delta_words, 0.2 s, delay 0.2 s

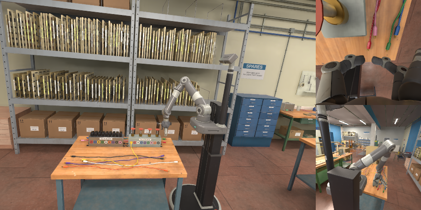R 152 813 1867, 5 100 6, -4 -6 100, 16, tips 0 -21 158, 30 125 157, 0 19 160, -30 125 157. Base. Camera 925, 2 24 97, 100 -8 0

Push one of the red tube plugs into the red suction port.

R right 7 down 64 away 9 tipaway 1 cw 7 open 6t500497500i500499501m500503500r500499501 B500500500
